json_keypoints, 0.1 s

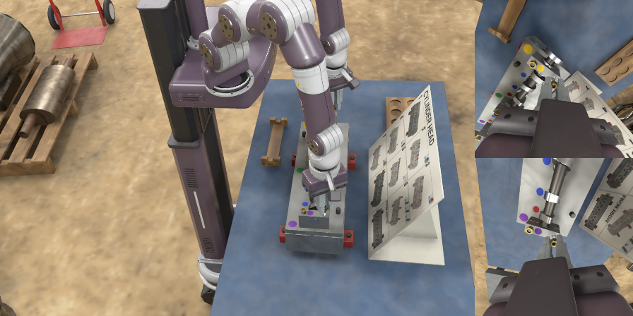R 326 -438 204, 0 0 -100, 87 49 0, 12. L 325 -49 204, 0 0 -100, 87 49 0, 12. Base. Camera 386 -1273 1196, -22 69 -69, 98 19 -12
{"right": {"points": [326.1, -437.5, 323.6, 312.1, -445.9, 203.6, 340.1, -430.2, 203.5]}, "left": {"points": [325.7, -49.6, 323.6, 339.5, -41.3, 203.6, 311.5, -57.1, 203.6]}, "base": [0.0, 0.0, 0.000]}

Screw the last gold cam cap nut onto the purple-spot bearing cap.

{"right": {"points": [326.5, -437.7, 320.4, 317.7, -443.2, 200.4, 335.3, -433.3, 200.4]}, "left": {"points": [324.7, -49.7, 319.8, 333.3, -44.3, 199.8, 315.6, -54.3, 199.8]}}
